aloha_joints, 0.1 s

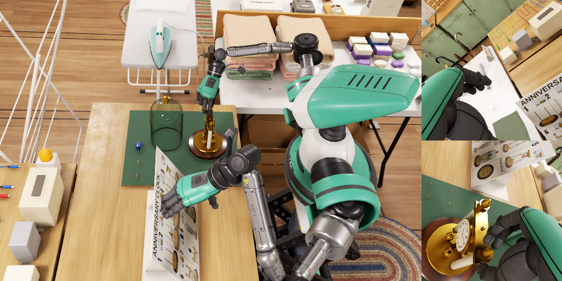R joints 87 105 -93 106 126 -66 -76, 341 -435 188, 1 0 -100, 42 91 0, 27, tips 15 26 124, 24 68 125, 7 68 125, -10 40 66, -22 39 59. L joints 89 54 -36 114 74 -114 45, 436 240 492, 0 0 -100, -100 0 0, 96, tips 15 12 123, 21 -106 124, 4 -106 125, -13 -107 122, -28 -104 102. Torso joints 294. Base. Camera 473 801 1336, -8 -67 -73, -100 4 7
[1.552, 0.935, -0.627, 1.982, 1.283, -1.997, 0.781, 1.00, 0.015, 0.012, 0.123, 0.021, -0.106, 0.124, 0.004, -0.106, 0.125, -0.013, -0.107, 0.122, -0.028, -0.104, 0.102, 1.523, 1.833, -1.629, 1.843, 2.190, -1.156, -1.328, 0.28, 0.015, 0.026, 0.124, 0.024, 0.068, 0.125, 0.007, 0.068, 0.125, -0.010, 0.040, 0.066, -0.022, 0.039, 0.059, 0.294, 0.000, 0.000, 0.000]

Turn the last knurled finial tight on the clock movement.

[1.552, 0.936, -0.627, 1.982, 1.284, -1.997, 0.781, 1.00, 0.015, 0.012, 0.123, 0.021, -0.106, 0.124, 0.004, -0.106, 0.125, -0.013, -0.107, 0.122, -0.028, -0.104, 0.102, 1.516, 1.660, -1.605, 1.676, 2.218, -1.457, -1.712, 0.28, 0.015, 0.026, 0.124, 0.024, 0.068, 0.125, 0.007, 0.068, 0.125, -0.010, 0.040, 0.066, -0.021, 0.039, 0.058, 0.294, 0.000, 0.000, 0.000]
